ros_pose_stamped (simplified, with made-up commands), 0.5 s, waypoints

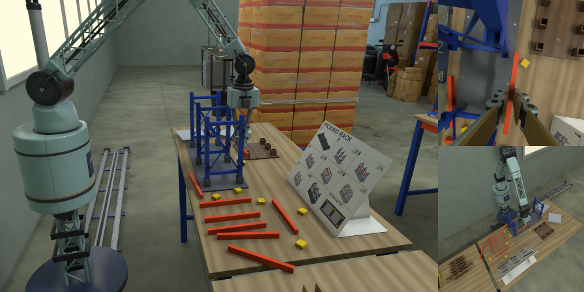R 785 -222 150, 0 0 -100, 100 -8 0, 11. Base. Camera 294 -1469 658, 28 89 -37, 96 -29 1
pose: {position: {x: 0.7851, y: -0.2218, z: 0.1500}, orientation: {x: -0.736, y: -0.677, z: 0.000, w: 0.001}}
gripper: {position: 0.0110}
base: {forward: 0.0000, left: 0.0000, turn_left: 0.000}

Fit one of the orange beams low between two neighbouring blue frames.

pose: {position: {x: 0.7595, y: -0.2205, z: 0.1475}, orientation: {x: -0.739, y: -0.674, z: 0.000, w: 0.001}}
gripper: {position: 0.0003}
base: {forward: 0.0001, left: 0.0002, turn_left: 0.000}
